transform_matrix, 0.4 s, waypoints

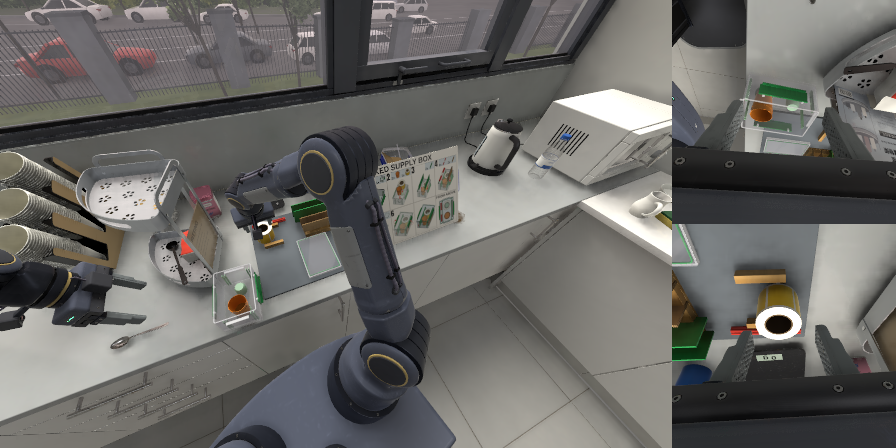R 584 -119 131, 36 -5 -93, 16 99 0, 62. L 465 203 195, -5 -42 -91, 99 -12 0, 80. Base. Head -35 49. Camera 37 -45 696, 54 -38 -75, -58 -81 0
right matrix: -0.920 0.157 0.360 0.584 0.147 0.988 -0.054 -0.119 -0.364 0.003 -0.931 0.131; gripper: 0.062
left matrix: 0.108 0.993 -0.052 0.465 0.900 -0.120 -0.419 0.203 -0.422 -0.001 -0.907 0.195; gripper: 0.080
base: 0.000 0.000 0.000
head: -0.619 0.850

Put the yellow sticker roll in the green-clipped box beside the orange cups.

right matrix: -0.917 0.163 0.364 0.599 0.152 0.987 -0.060 -0.131 -0.369 0.000 -0.929 0.131
left matrix: 0.108 0.993 -0.052 0.464 0.900 -0.120 -0.419 0.202 -0.422 -0.002 -0.906 0.195
